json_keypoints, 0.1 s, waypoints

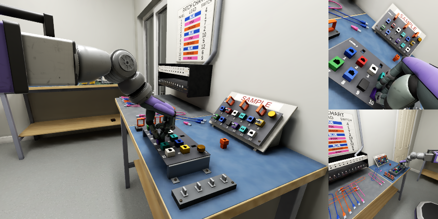R 610 306 72, 1 0 -100, 99 15 1, 1, tips 15 38 122, 24 56 122, 6 52 123, -9 31 78, -18 32 71. Base. Camera 519 -119 285, 22 93 -29, 97 -23 2
{"arm": {"points": [609.0, 305.7, 192.3, 599.5, 304.6, 72.2, 620.2, 307.8, 72.4], "thumb": [14.5, 38.0, 122.2], "index": [24.1, 56.2, 121.5], "middle": [5.9, 51.9, 122.6], "ring": [-8.5, 31.2, 78.3], "little": [-18.4, 32.2, 70.6]}, "base": [0.0, 0.0, 0.000]}

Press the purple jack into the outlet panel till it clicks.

{"arm": {"points": [608.0, 305.1, 181.0, 599.3, 304.2, 60.9, 619.0, 307.2, 61.1], "thumb": [15.5, 46.1, 119.0], "index": [24.1, 53.3, 120.9], "middle": [5.9, 49.1, 120.9], "ring": [-8.4, 31.1, 77.1], "little": [-18.2, 32.9, 70.7]}, "base": [0.0, -0.5, 0.000]}
